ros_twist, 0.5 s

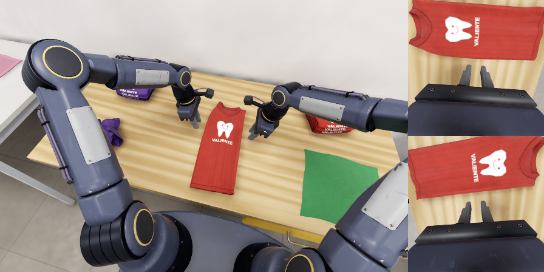R 500 -57 931, 0 26 -97, 100 -1 0, 22. L 502 160 932, 0 -26 -97, -100 2 0, 22. Base. Head 14 56. Camera 43 17 1551, 54 13 -83, 24 -97 0

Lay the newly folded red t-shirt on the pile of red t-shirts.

right_twist: {linear: {x: -0.006, y: 0.047, z: -0.046}, angular: {x: -0.05, y: -0.01, z: 0.04}}
right_gripper: {position: 0.057}
left_twist: {linear: {x: -0.007, y: -0.033, z: -0.047}, angular: {x: 0.02, y: -0.01, z: 0.05}}
left_gripper: {position: 0.058}
cmd_vel: {linear: {x: 0.000, y: 0.000}, angular: {z: 0.000}}
head: {pan: 0.00, tilt: 0.00}
